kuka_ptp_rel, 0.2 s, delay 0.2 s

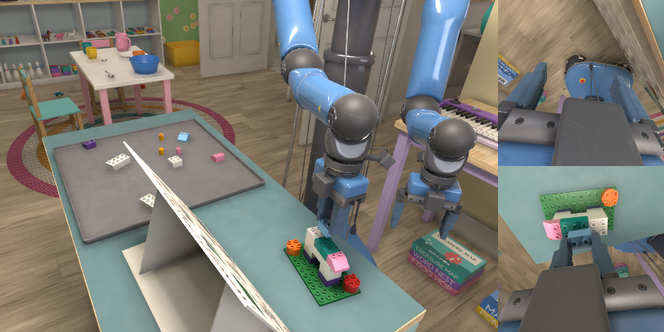R joints -24 46 54 0 -101 71, 630 34 936, -1 -1 -100, -73 -68 1, 30. L joints 2 10 100 0 -110 -2, 491 228 866, 0 0 -100, 0 -100 0, 94. Torso joints 700. Base. Camera 1198 21 1394, -82 -23 -53, -29 96 4

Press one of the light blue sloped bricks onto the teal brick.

R: PTP_REL {A1 -0.24, A2 1.02, A3 -2.08, A4 -0.16, A5 0.63, A6 0.47}
R: GRIP(0.4)
L: PTP_REL {A1 0.09, A2 0.02, A3 -0.07, A4 0.04, A5 0.04, A6 -0.08}
